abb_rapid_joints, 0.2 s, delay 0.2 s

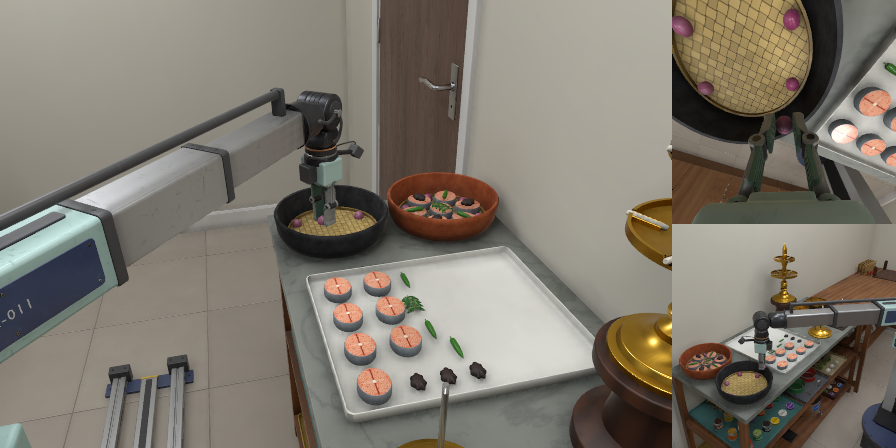R joints 41 90 195 193 0 -90 19, 687 -559 101, 0 0 -100, -87 -50 0, 22. Torso joints 613. Base. Camera -326 -384 647, 86 -17 -48, -21 -98 -3
MoveAbsJ [41.2,90.4,194.9,192.8,-0.2,-90.4,18.7], vmax, fine, tool0;
g_MoveTo 22.1;
Set_torso [612.5];
Set_base [0.0,0.0,0.0];

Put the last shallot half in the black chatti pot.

MoveAbsJ [37.3,90.2,200.8,198.9,0.0,-90.1,22.6], vmax, fine, tool0;
g_MoveTo 19.5;
Set_base [-0.1,0.0,0.0];
